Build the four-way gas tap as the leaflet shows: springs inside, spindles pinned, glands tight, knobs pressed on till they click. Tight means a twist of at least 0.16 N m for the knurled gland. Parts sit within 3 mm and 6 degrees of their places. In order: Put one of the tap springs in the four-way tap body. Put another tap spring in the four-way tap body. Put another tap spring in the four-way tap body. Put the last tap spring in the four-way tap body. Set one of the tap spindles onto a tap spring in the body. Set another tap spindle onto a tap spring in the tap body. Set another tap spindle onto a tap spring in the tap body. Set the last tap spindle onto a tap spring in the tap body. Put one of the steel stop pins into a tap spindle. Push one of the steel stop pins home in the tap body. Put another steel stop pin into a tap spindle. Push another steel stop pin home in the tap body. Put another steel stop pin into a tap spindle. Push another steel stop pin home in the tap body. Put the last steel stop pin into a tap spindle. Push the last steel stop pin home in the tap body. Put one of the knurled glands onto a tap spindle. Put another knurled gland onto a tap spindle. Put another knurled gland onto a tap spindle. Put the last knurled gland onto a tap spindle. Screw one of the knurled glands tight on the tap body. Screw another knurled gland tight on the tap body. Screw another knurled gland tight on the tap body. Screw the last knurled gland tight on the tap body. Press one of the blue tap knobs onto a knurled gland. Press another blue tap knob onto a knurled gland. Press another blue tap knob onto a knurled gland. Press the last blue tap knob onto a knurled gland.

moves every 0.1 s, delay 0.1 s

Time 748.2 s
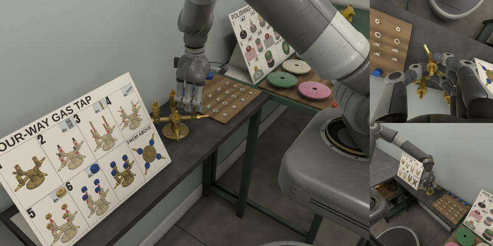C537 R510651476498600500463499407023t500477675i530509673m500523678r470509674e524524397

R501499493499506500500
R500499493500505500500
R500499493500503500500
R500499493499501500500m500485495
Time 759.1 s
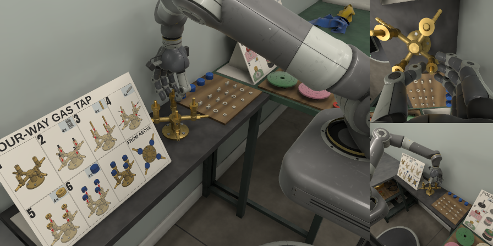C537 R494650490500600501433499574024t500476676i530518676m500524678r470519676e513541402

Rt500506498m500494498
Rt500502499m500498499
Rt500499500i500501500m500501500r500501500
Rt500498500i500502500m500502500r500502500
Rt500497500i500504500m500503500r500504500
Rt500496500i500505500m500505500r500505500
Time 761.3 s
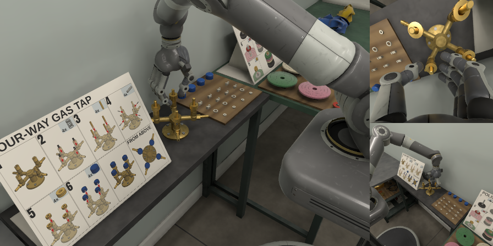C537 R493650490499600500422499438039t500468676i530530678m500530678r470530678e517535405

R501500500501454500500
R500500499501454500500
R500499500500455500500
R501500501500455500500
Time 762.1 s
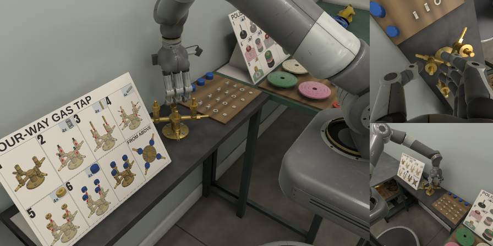C537 R494650489500600498550499413039t500468676i530530678m500530678r470530678e522530410

R500500500500454501500
R500500500500455500500
R500500501501455500500
R500500501500455501500
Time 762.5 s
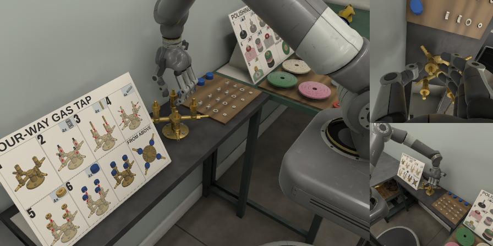C537 R494650490500600499595499467039t500468676i530530678m500530678r470530678e525527413

R500499500500457500500
R500499500500469500500
R500500500500482500500
R500500500500492500500
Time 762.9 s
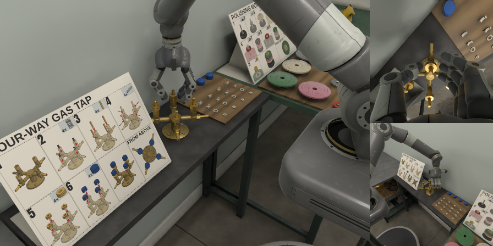C537 R494650490501600499599499516039t500468676i530530678m500530678r470530678e528525416

hold
hold
Rt500504500i500496500m500496500r500495500
Rt500511500i500489500m500489500r500489500
Rt500503500i500499500m500499500r500498500
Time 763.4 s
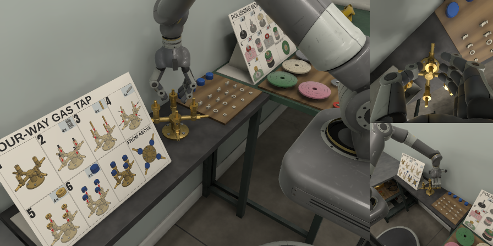C537 R494650490501600499598499518036t500469676i530528678m500528678r470528678e528525416

Rt500502500i500498500m500498500r500497500
Rt500501500i500499500m500499500r500499500
Rt500506498i500496499m500496499r500496499
Rt500509498i500494499m500494499r500494499
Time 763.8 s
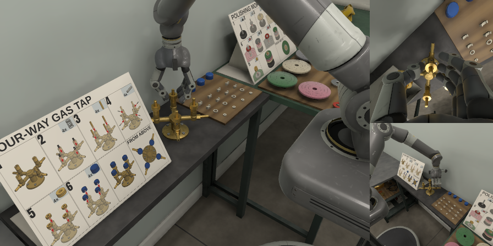C537 R494650490501600499598499518027t500473676i530523678m500524678r470523678e528525416

Rt500511497i500495499m500494499
Rt500509497i500496499r500496499
Rt500509497i500497499m500493498r500497499
hold
hold
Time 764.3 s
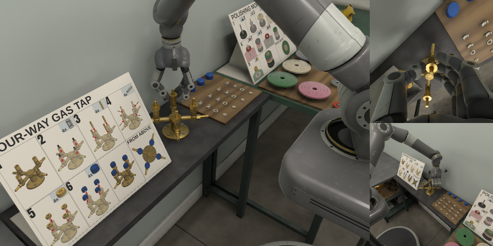C537 R493650490501600499598499518024t500476675i530518677m500523678r470517677e528525416

R502500500500508500500i500499500
R502500500500519500500
R502500500500529500500
R502500500500538500500
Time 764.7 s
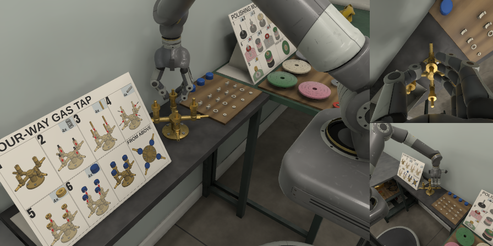C537 R493650490500600499600499491024t500476675i530517676m500523678r470517677e527526415

R501500500500541500500
R501500500500541500500
R501500499500542500500
R501500499500542500500
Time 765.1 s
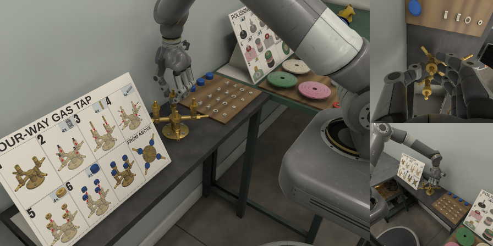C537 R493650490499600499575500433024t500476675i530517676m500523678r470517677e523529411

R501500499499541500500
R501500499499541500500
R501500499500541500500
R501500499500541499500m500492498
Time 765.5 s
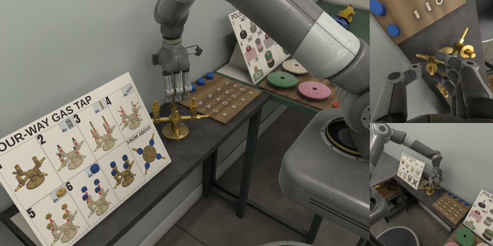C537 R493650490499600499520499402024t500476675i530517676m500523678r470517677e521531409

R500500499500541499500
R500500499500541500500
R500500499500541500500
R500500499499541500500r500499500
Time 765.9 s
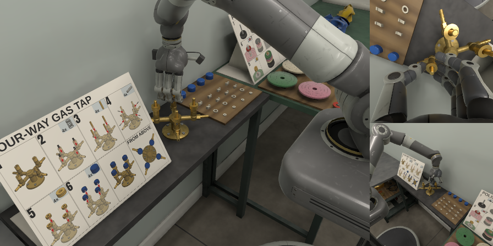C537 R493650490499600500458499409024t500476675i530517676m500523678r470517677e518534406

R500500499499541500500
R500500500500540500500
R500500500500541500500
R499500500500541500500
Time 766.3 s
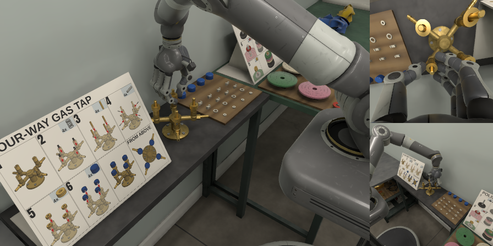C537 R493650490499600500412499453024t500476675i530517676m500524678r470516677e516537404

R499500500500541500500
R499500500500541500500
R499500500500540500500
R499500500500540500500
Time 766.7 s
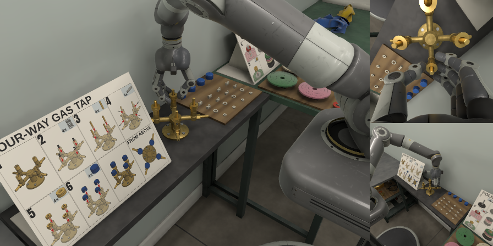C537 R493650490499600501401499514024t500476675i530517676m500523678r470516677e514539403

R500500501500541500500
R500500501500540500500
R500500501500532500500
R500500501500523500500
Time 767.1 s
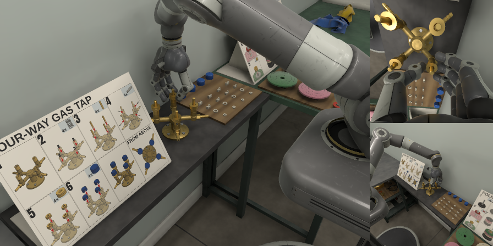C537 R493650490500600501425499566024t500476675i530517676m500523678r470516677e513540402

R500500501499512500500
hold
R500500501500500500500
hold
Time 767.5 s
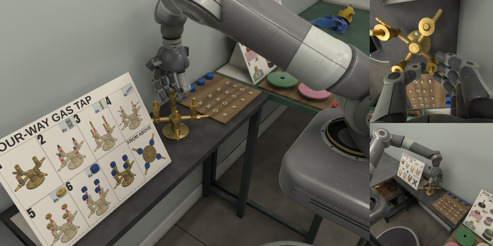C537 R493650490500600501433499574024t500476675i530517676m500523678r470516677e513541402

Rt500506498m500493498
Rt500502499m500498499
Rt500499500i500501500m500501500r500501500
Rt500498500i500503500m500502500r500503500
Rt500497500i500504500m500504500r500504500
Rt500496500i500505500m500505500r500505500
Rt500493500i500509501m500505500r500510501
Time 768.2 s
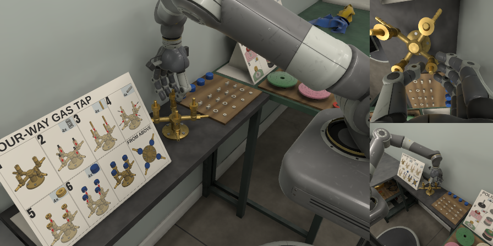C537 R493650490500600501432499574030t500473676i530520676m500526678r470519677e513541402

Rt500495500i500509501r500510501
Ri500507501r500508501
Ri500504501
R500500500500499500500
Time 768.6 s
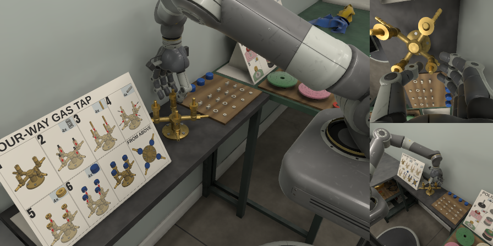C537 R493650490500600501432499574039t500468676i530529677m500530678r470528678e513541402

R500500500500493500500
R500500500500484500500
R500500500500471500500
R500500500500460500500
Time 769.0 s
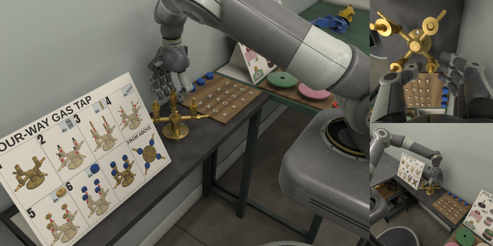C537 R493650490500600501420499560039t500468676i530530678m500530678r470529678e513540402

R500500500500456500500
R500500499500455500500
R500499500501454500500
R500499500500454501500
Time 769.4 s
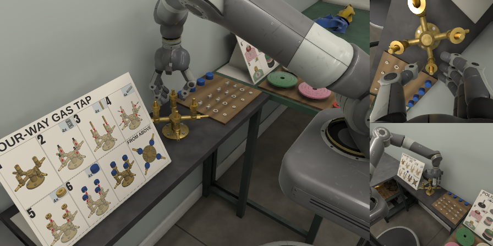C537 R493650490499600500400499495039t500468676i530530678m500530678r470529678e515538404

R500500499500455500500
R500500500501455500500
R500500500500454500500
R501500500500455500500
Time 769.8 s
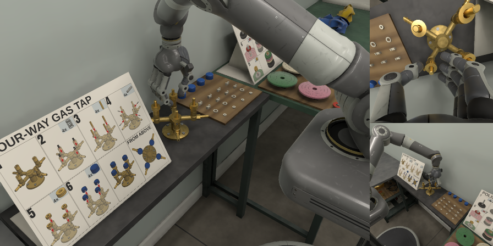C537 R493650489499600500428499431039t500468676i530530678m500530678r470529678e517535406

R501500500500455500500
R500499500500455500500
R500499500500454500500
R501500500500454501500
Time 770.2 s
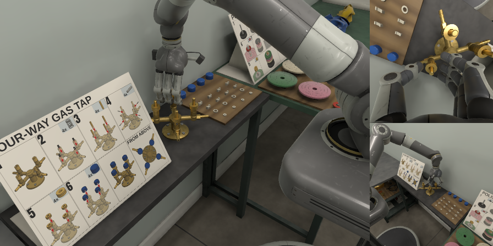C537 R493650489499600499490499400039t500468676i530530678m500530678r470529678e520532408

R500500500500455501500
R501500500501455500500
R500500500501455500500
R500500500500455500500
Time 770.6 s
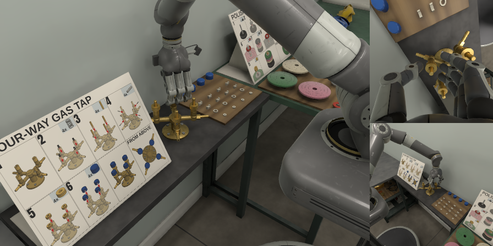C537 R494650489500600499558499419039t500468676i530530678m500530678r470529678e523529411

R501500501500455500500
R500500500500455500500
R500499500500454500500
R500499500500456501500
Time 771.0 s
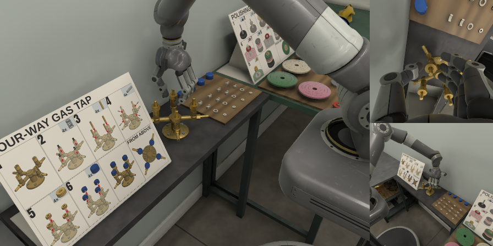C537 R494650490501600499597499476039t500468676i530530678m500530678r470529678e526526414

R500500500500469501500
R500500500500483500500
R500500499500492500500
R500500500
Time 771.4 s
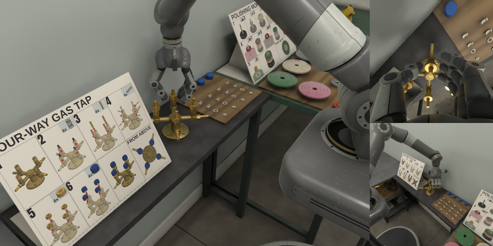C537 R494650490501600499598500517039t500468676i530530678m500530678r470529678e528525416

hold
Rt500504500i500496500m500495499r500497500
Rt500511500i500489500m500489499r500490500
Rt500503500i500499500m500498500r500499500
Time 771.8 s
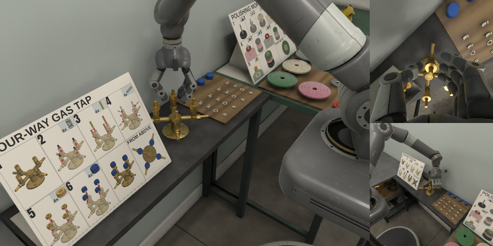C537 R494650490500600499598500518036t500469676i530528678m500528678r470528678e528525416

Rt500502500i500498500m500498500r500498500
Ri500496500m500496500r500496500
Ri500495500m500495500r500496500
Ri500495500m500495500r500496500
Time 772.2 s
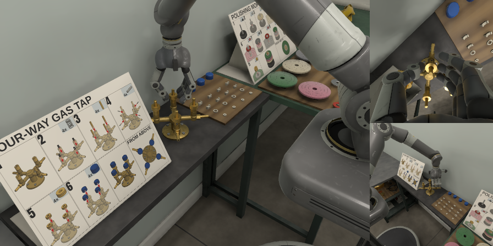C537 R494650490500600499598500518027t500472676i530523678m500523678r470523678e528525416

Rt500502500i500500499m500500499r500501500
Rt500506498i500499499m500498499r500499499
Rt500510497i500498499m500496498r500498499
Ri500497499r500497499
Ri500497499m500494498r500497499
Rt500508498
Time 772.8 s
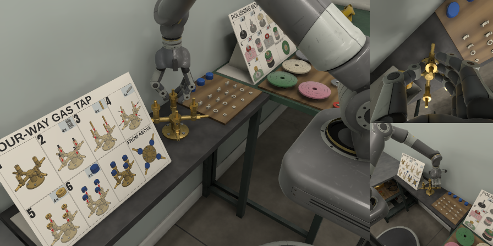C537 R494650490500600499598500518025t500475675i530518677m500523678r470519677e528525416

Rm500493498
Ri500499500r500499500
hold
Ri500499500
R501499500500501500500r500499500
R501500500500509500500
R501500500500518500500
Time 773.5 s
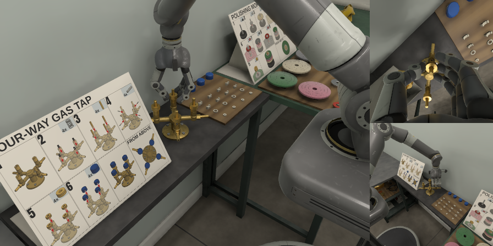C537 R494650490500600499599500512024t500475675i530516676m500523678r470517676e528525416

R501500500500529500500
R501500500500538500500m500492498
R501500500500541500500
R501500500499541500500
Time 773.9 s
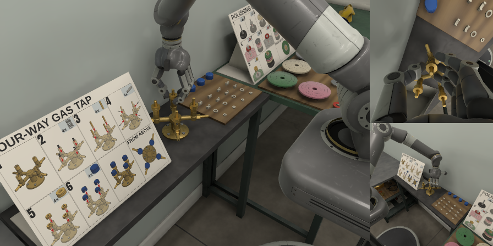C537 R494650490500600499592500460024t500475675i530516676m500523678r470517676e525527413

R501500499499540500500
R501500499500541499500
R501500499500541499500
R500500499500541500500t500509497m500493498
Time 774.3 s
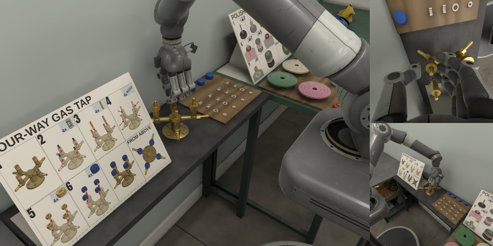C537 R493650490499600499550499413024t500475676i530516676m500523678r470517676e522530410

R501500499500540500500
R500500499500540500500i500499500
R500500499499541500500
R500500499499541500500m500492498
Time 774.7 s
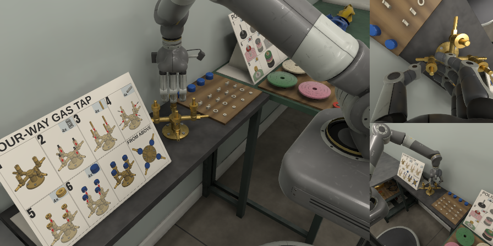C537 R493650490499600499488499401024t500475675i530516676m500523678r470517676e519533407

R500500500500541500500
R500500499500541500500
R500500499500540500500
R499500500500540500500
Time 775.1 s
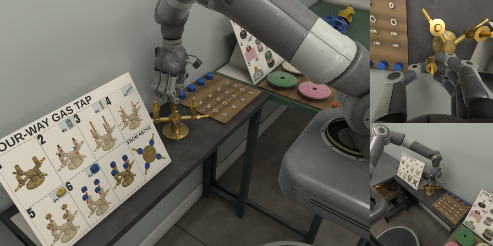C537 R493650490498600500432499427024t500476675i530515676m500523678r470517676e517535405

R499500500499541500500
R500500500499541500500
R500500500500541500500
R500500500500541499500
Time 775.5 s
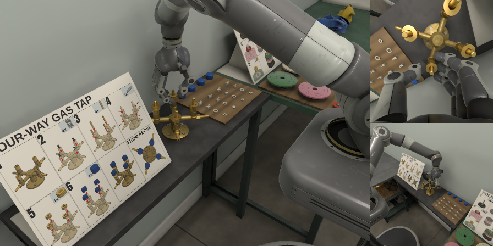C537 R493650490498600501402499483024t500476675i530515676m500523678r470517676e515538404

R499500500500541499500
R499500501500541500500
R500500501500541500500
R500500501500539500500
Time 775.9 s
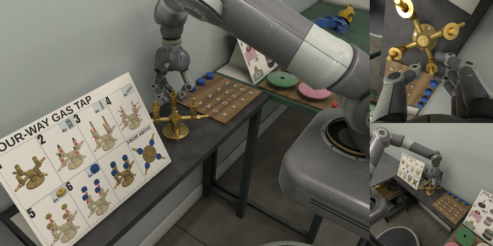C537 R493650490500600501411499545024t500476675i530515676m500523678r470517676e513540402

R500500501500532500500
R500500501500523500500
R500500501500512500500
hold
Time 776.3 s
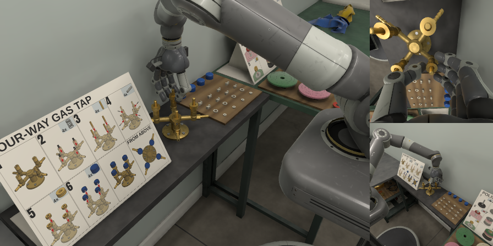C537 R493650490500600501432499574024t500476675i530515676m500523678r470517676e513541402

hold
Rt500506498m500493498
Rt500502499m500498499
Rt500499500i500501500m500501500r500501500
Rt500498500i500503500m500502500r500502500
Rt500497500i500504500m500503500r500504500
Rt500496500i500505500m500505500r500505500
Rt500493500i500510501m500505500r500509501
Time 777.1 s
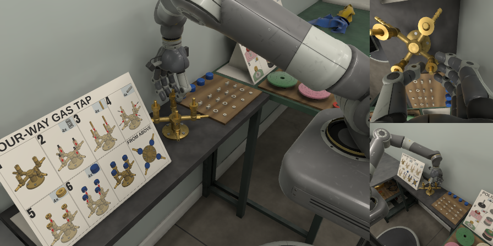C537 R493650490500600501432499574030t500473675i530518676m500526678r470519676e513541402

Rt500495500i500510501r500509501
Rt500497500i500508501r500507501
Ri500505501r500504501
R500500500500499500500
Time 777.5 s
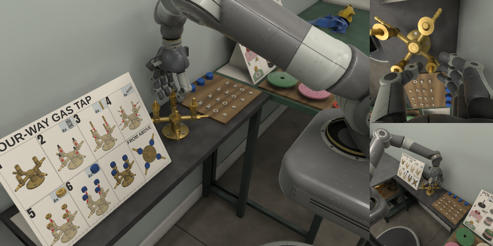C537 R493650490500600501432499574039t500468676i530528677m500530678r470528677e513541402

R500500500500493500500
R500500500500484500500r500501500
R500500500500471500500
R500500500500460500500
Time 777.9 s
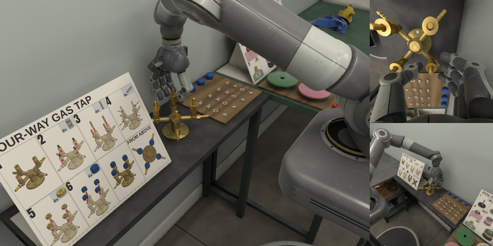C537 R493650490500600501420499560039t500468676i530530678m500530678r470529678e513540402

R500500500500456500500
R500500499500455500500
R500499499500454500500
R500499500500454500500
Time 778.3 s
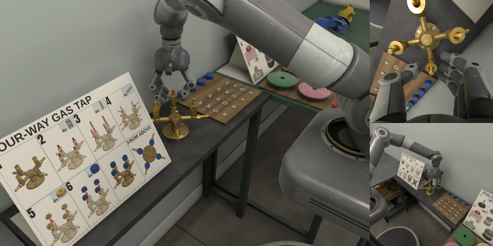C537 R493650490499600501400499495039t500468676i530530678m500530678r470530678e515538404

R500500500500454500500
R500500500500455501500
R501500500500455501500e503496502
R501500500500454500500
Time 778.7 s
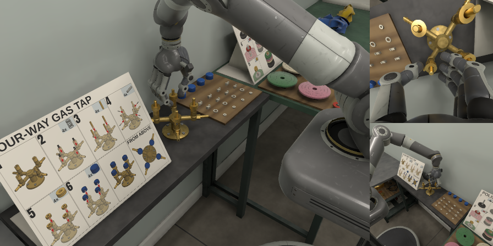C537 R493650490498600500427498431039t500468676i530530678m500530678r470530678e517535406

R500500499501454500500
R500499500501455500500
R501499500500455500500
R501500500500455500500
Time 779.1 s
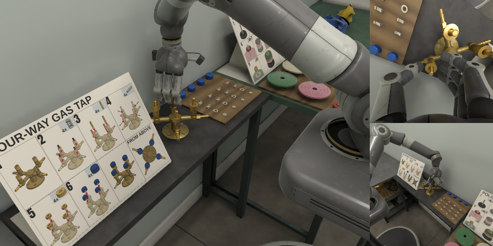C537 R493650489499600499490499400039t500468676i530530678m500530678r470530678e519533407

R500501500500455500500
R500500500500454500500
R501499501500454501500
R500500500500455501500
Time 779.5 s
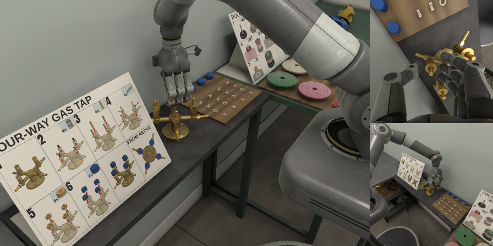C537 R494650489500600498558499419039t500468676i530530678m500530678r470530678e522530410

R500500500500455500500
R500500500501455500500
R500500500500455500500
R501499500500457500500
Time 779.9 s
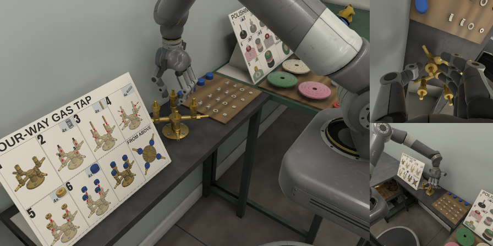C537 R494651490500600499597499476039t500468676i530530678m500530678r470530678e525527413

R500499501500468501500
R500500500500482500500
R500500499500492500500
hold
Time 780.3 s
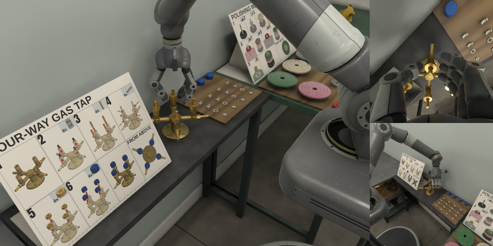C537 R494650490501600499598499518039t500468676i530530678m500530678r470530678e527526415

hold
Rt500504500i500496500m500495499r500496500
Rt500511500i500489500m500489499r500489500
Rt500502500i500499500m500498500r500499500
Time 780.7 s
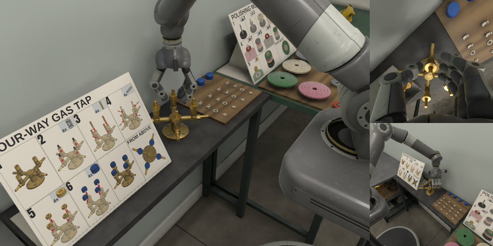C537 R494650490501600499598500518036t500469676i530528678m500528678r470528678e527526415

Rt500502500i500498500m500498500r500498500
Ri500499500m500499500r500499500
Rt500505499i500496500r500496500
Rt500509498i500495499m500495499r500495499
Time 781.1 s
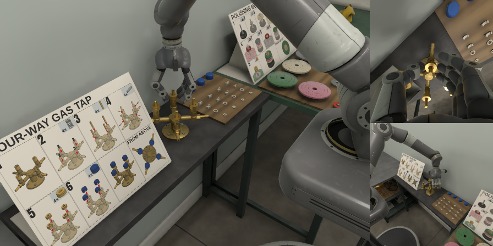C537 R494650490501600499598500518028t500472676i530523678m500523678r470523678e527526415

Rt500511497i500495499m500495499r500495499
hold
Rt500509497i500497499m500494498r500497499
Ri500497499
Rm500493498
